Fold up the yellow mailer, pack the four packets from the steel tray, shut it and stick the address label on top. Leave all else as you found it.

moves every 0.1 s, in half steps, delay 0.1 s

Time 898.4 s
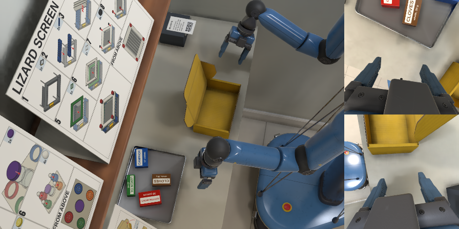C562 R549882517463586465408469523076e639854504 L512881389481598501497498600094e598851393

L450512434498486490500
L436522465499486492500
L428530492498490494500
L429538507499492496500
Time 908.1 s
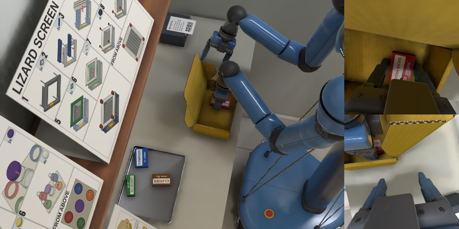C562 R530882512462586466408470526076e620854496 L536899480490599503528500596064e585850411

L499424487
L494432463
L489452437
L483478413
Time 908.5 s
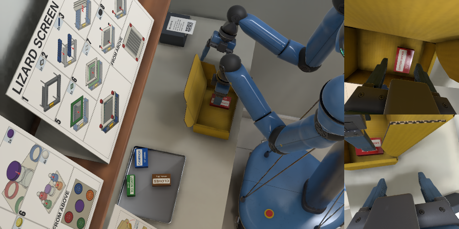C562 R530882512462586466408470526076e620854496 L535885474490599503528500596064e585851408

L480496397500500500500
L479502389500504500500
L479502389500508500500
L477502394501518502500
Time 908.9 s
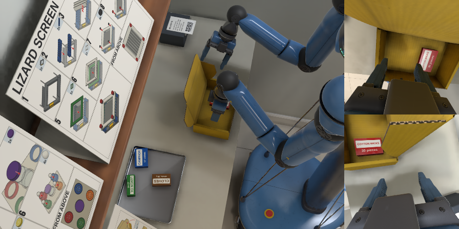C562 R530882512462586466408470526076e620854496 L531883451490599504530499595064e591854395

L477502399501528502500
L477502409502534504500
L473502420502538504495
L464502435502538504500
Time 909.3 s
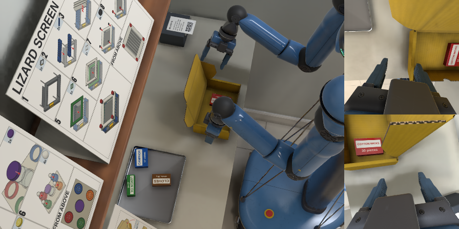C562 R530882512462586466409470526076e620854496 L526883430489599509550498586064e597855388

L453502449502538504500
L438504464502538504500
L427504478503538503500
L421504489503536503500
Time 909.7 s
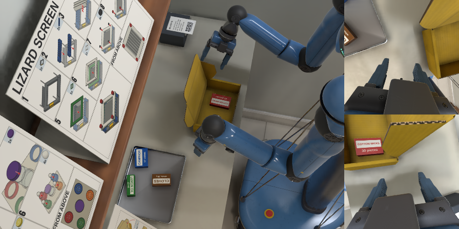C562 R530882512462586466409470526076e620854496 L514884420491599514574497568059e589854390

L416502494502536504500
L416502494502538504500
L416502494503538503497
L416504494504536505500
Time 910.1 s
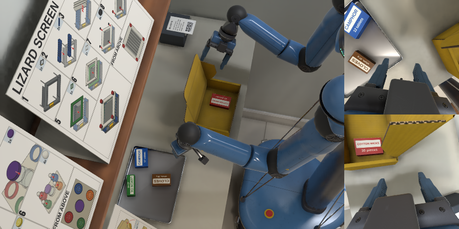C562 R530882512462586466409470526076e620854496 L495885418494598519590497543059e571850392

L416504494502536505500
L415504492502536504500
L413506493503536503500
L414516495503530503500
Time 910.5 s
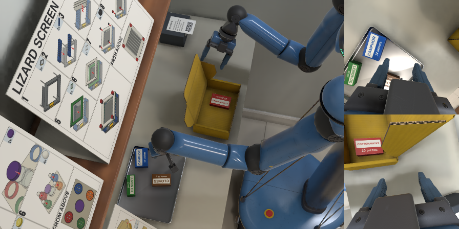C562 R530882512462586466409470526076e620854496 L476886417498597522599499516056e553842393

L422524493502522504500
L442526493
L463522497501502502500
L484512498
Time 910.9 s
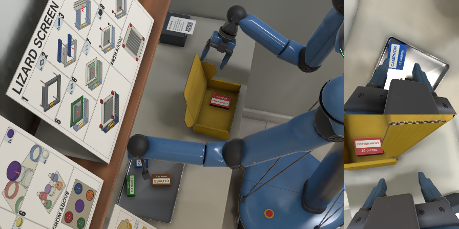C562 R530882512462586466408470526076e620854496 L461892416500597524600499502056e540832393

hold
hold
hold
L500510500
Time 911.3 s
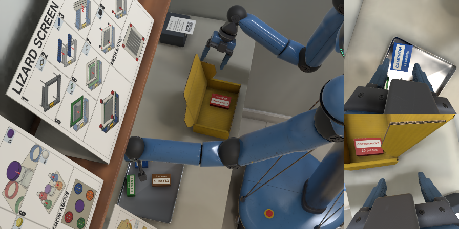C562 R530882512462586466409470526076e620854496 L460892416500597525600500502056e539832393

L497522499500498500500
L497530499
L499532498498498501500
L500528500
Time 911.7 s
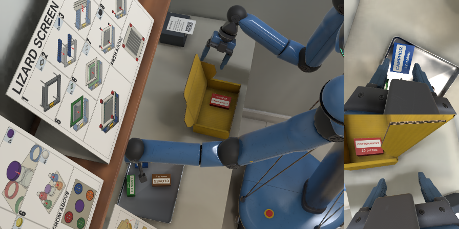C562 R530882512462586466408470526076e620854496 L459898415500597524600500503056e539831393

L500520500
hold
L500502500
L500500500500500500495
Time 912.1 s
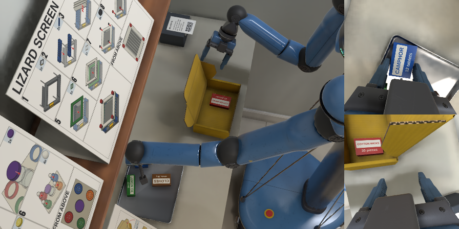C562 R530882512462586466408470526076e620854496 L459901415499597524600500504056e538830393

hold
hold
hold
L502498499500500500495
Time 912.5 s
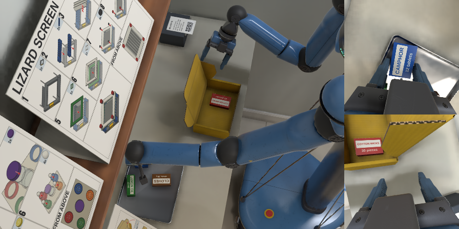C562 R530882512462586466408470526076e620854496 L459902415499597524600500504051e538830393

hold
L500500500
L500500500500500500495
hold
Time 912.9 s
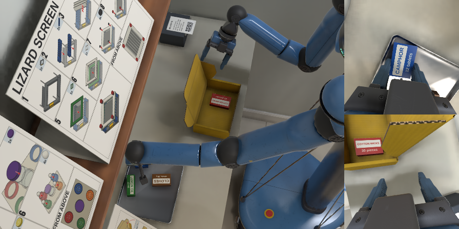C562 R530882512462586466408470526076e620854496 L459902415499597524600500504049e538830393

hold
L500482500
L503462501
L512446501500496500500
L528438503502490499500
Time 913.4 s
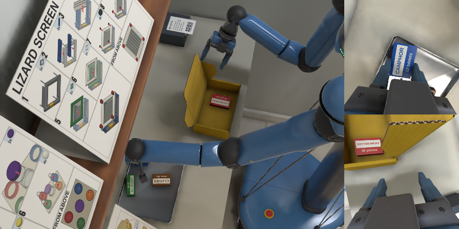C562 R530882512462586466408470526076e620854496 L460894415498597524600500505049e540833393

L553448505502480499500
L576466508500470500500
L587484509500466500500
L592492509501464497500
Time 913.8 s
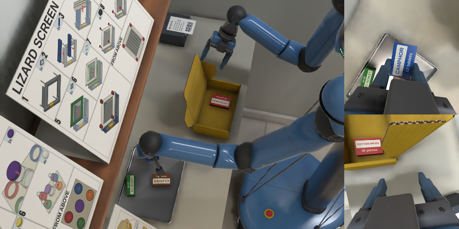C562 R530882512462586466408470526076e620854496 L475886417493597523597501525049e557844393

L592494509501464497500
L591496507502464499500
L591496507502464499500
L591496507499464498500
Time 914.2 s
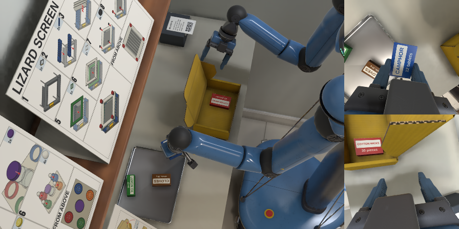C562 R530882512462586466408470526076e620854496 L495884418487597521586501551049e577852391

L591494507499464498500
L590494510502464499500
L584496515502464499500
L575496526499464498500
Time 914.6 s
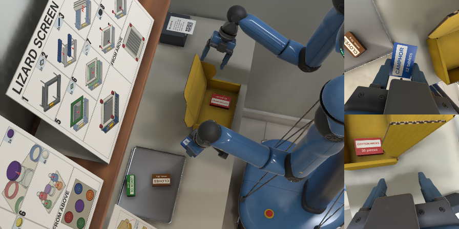C562 R530882512462586466408470526076e620854496 L515883421482597517568500573049e596855388

L560498541499464498500
L546498558502464499500
L534498575502464499500
L527500584502466499500
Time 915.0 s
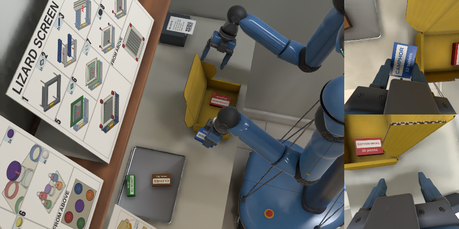C562 R530882512462586466408470526076e620854496 L526882433478597510545501589049e601855386

L529500590502470499500
L536502589502476499500
L535512574502488499500
L531526554
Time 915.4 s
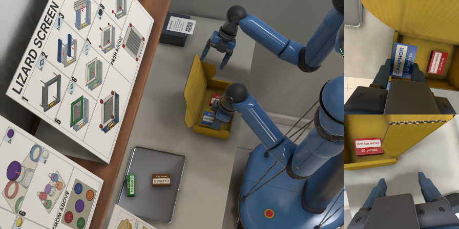C562 R530882512462586466408470526076e620854496 L533884452476597507528500596049e596855391

L521550532
L511568515
L504564505
L500548500
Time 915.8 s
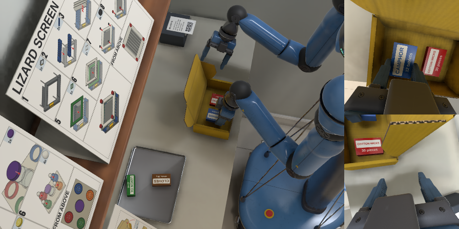C562 R530882512462586466408470526076e620854496 L536897457477597507528500596049e597855390

L499532498500500500500
L499520498500500500513
L500510500
hold
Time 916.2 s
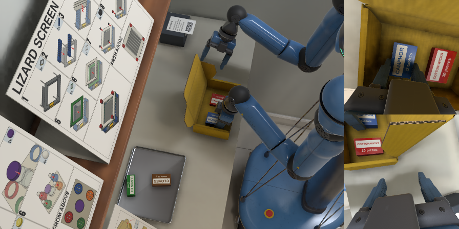C562 R530882512462586466408470526076e620854496 L536902457477597507528500596049e598855389

hold
hold
hold
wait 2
L502482499
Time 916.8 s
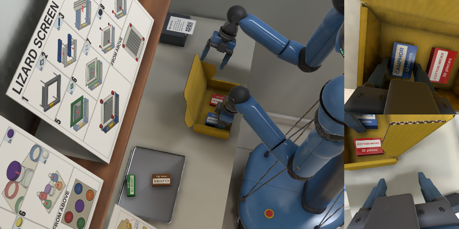C562 R530882512462586466408470526076e620854496 L536902457477597507529500596062e598855389

L500460500
L497438499
L495426494
L487434480
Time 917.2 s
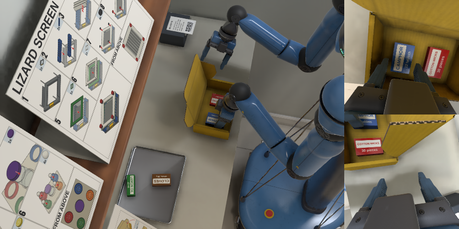C562 R530882512462586466408470526076e620854496 L536891456477597507529500596062e596855391

L477454462
L469478440499496498500
L464496420499494498500
L466502405498492496500
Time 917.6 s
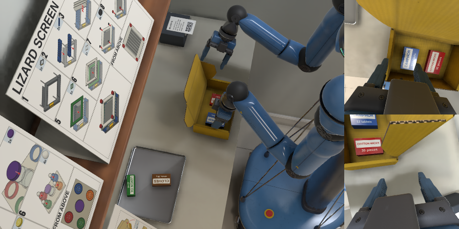C562 R530882512462586466409470526076e620854496 L530883446478597507527499596062e597855389

L469502398498490495496
L462502401498488495500
L450502408498486495500
L433506423498486495500
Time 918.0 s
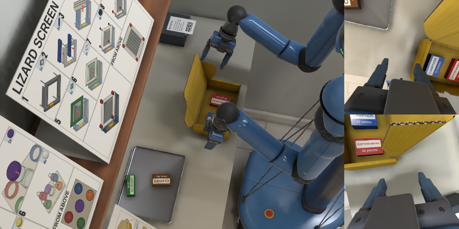C562 R530882512462586466409469526076e620854496 L522883424481598505519499598058e598855387

L416508435498486495500
L409506444498488495500
L405506448498488495500
L404508451498486495500
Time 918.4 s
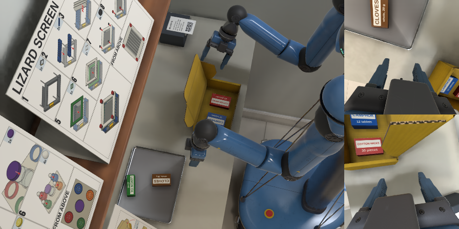C562 R530882512462586466409470527076e620854496 L503885410486599503510499600058e582853391

L406510452498488496500
L415518457498490496500
L429526464
L449528475498496501500
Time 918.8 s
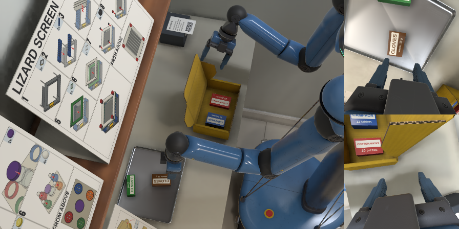C562 R530882512462586466409470526076e620854496 L484889399490599501501499600058e566848390

L469526485
L487514495
hold
L501500502
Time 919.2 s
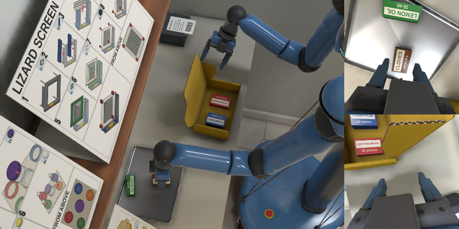C562 R530882512462586466408470526076e620854496 L478893396489599500500500600058e563847390

hold
L500502500
L500510500
L500520500
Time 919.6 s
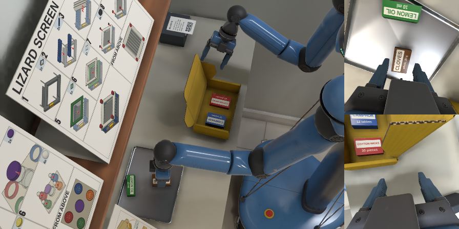C562 R530882512462586466408470526076e620854496 L478893397489599500500500600058e563847390

L500528500
L500532500
L500528500
L500520500
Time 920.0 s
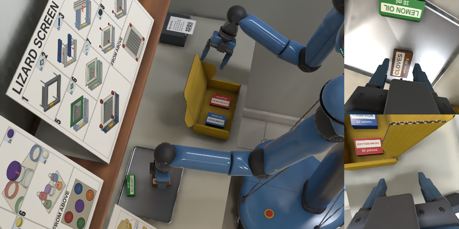C562 R530882512462586466408470526076e620854496 L478900397489599500500500600058e564847390

L500510500
hold
hold
L500500500500500500495
hold
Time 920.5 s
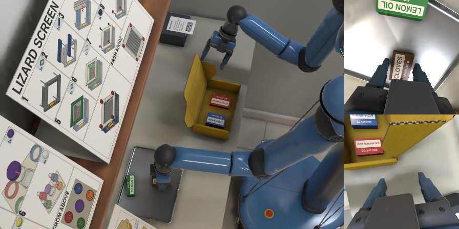C562 R530882512462586466408470526076e620854496 L478902397489599500500500600058e564848390

L500498500
L500498500500500500495
hold
L502500499500500500495
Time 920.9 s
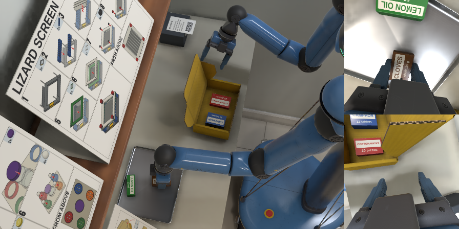C562 R530882512462586466408470526076e620854496 L478902397489599500500500600048e564847390

hold
L500500500500500500495
hold
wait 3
L500482500
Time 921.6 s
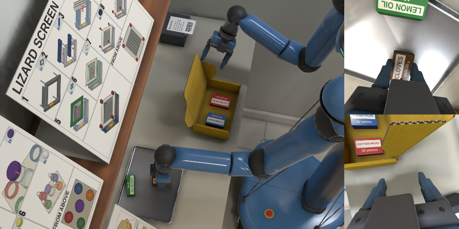C562 R530882512462586466408470526076e620854496 L478902397489599500500500600044e564847390

L503462501
L511444506
L525436513500502500500
L550448524500506500500
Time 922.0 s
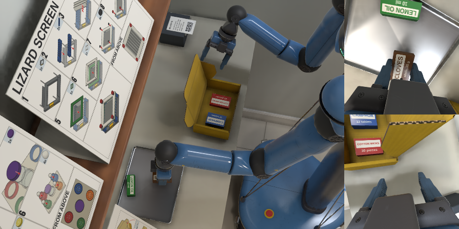C562 R530882512462586466408470526076e620854496 L481891398489599500501500600044e565848390

L574466537499510498500
L588480546499512498500
L594488548502512499500
L596492547502510499500
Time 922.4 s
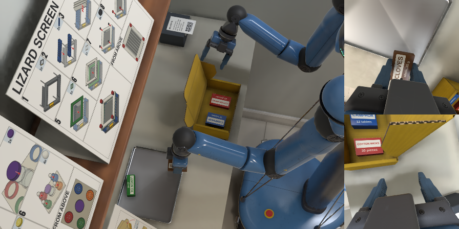C562 R530882512462586466408470526076e620854496 L499885407489599501509500600044e580853391

L595492550500510500500
L588490555502512505500
L582488562507512510500
L569492576507512510500
